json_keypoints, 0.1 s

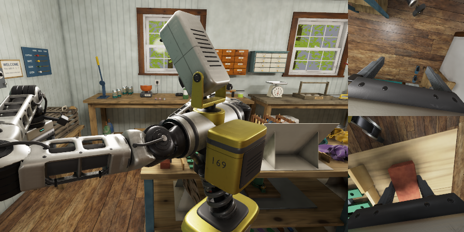R 425 -148 848, 0 0 -100, 65 76 0, 55. L 360 429 1092, 0 0 -100, -71 71 0, 110. Base. Camera -311 496 1403, 69 -67 -28, -69 -72 1
{"right": {"points": [425.1, -148.0, 967.7, 401.2, -176.2, 847.6, 449.4, -119.3, 847.7]}, "left": {"points": [359.3, 429.7, 1212.0, 314.0, 475.5, 1091.7, 405.7, 383.3, 1092.3]}, "base": [0.0, 0.0, 0.000]}

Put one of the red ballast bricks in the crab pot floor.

{"right": {"points": [425.0, -150.0, 989.6, 404.1, -174.2, 869.6, 446.3, -125.4, 869.7]}, "base": [0.0, 0.1, 0.000]}
